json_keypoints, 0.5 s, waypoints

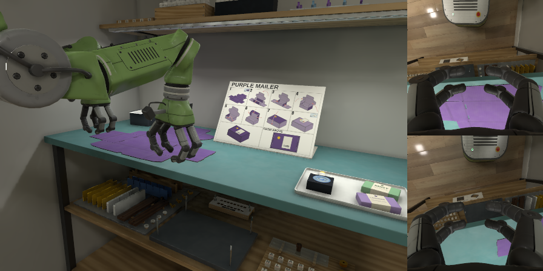R 413 -175 103, 0 9 -100, 0 100 9, 33, tips 18 -25 131, 18 25 131, -18 25 131, -18 -25 131. L 411 159 105, 0 -8 -100, 0 100 -8, 33, tips 18 25 131, 18 -24 131, -18 -24 131, -18 25 131. Base. Camera -17 -613 320, 76 60 -25, 63 -78 3
{"right": {"points": [412.3, -185.5, 222.6, 412.7, -201.2, 100.7, 412.9, -148.0, 105.5], "thumb": [18.4, -24.7, 130.6], "index": [18.4, 24.7, 130.7], "middle": [-18.4, 24.8, 130.7], "ring": [-18.4, -24.6, 130.6]}, "left": {"points": [411.2, 169.4, 224.2, 411.5, 185.7, 102.4, 411.4, 133.2, 106.7], "thumb": [18.4, 24.7, 131.0], "index": [18.4, -23.9, 130.6], "middle": [-18.4, -23.9, 130.6], "ring": [-18.4, 24.5, 130.7]}, "base": [0.0, 0.0, 0.000]}

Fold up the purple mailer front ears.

{"right": {"points": [415.1, -182.7, 220.6, 415.8, -198.7, 98.7, 416.0, -145.4, 103.5], "thumb": [18.4, -24.6, 130.5], "index": [18.4, 24.6, 129.9], "middle": [-18.4, 24.6, 129.9], "ring": [-18.4, -24.7, 129.9]}, "left": {"points": [414.9, 173.0, 222.1, 414.6, 188.1, 100.2, 414.5, 135.8, 105.0], "index": [18.4, -24.2, 130.7], "middle": [-18.4, -24.2, 130.8], "ring": [-18.4, 24.2, 130.8]}, "base": [103.0, 89.9, 0.093]}
